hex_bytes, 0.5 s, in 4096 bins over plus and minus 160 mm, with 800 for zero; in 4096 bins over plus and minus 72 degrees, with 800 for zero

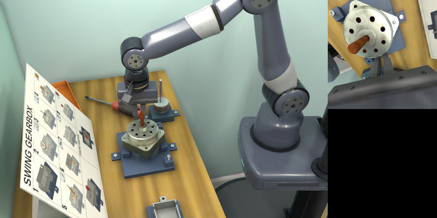R -81 707 819, 1 100 0, -100 1 -6, 10. Base. Camera 791, -1 63 77, 100 1 0

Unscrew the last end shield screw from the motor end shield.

8038167FF8037F85B3C6A800800800
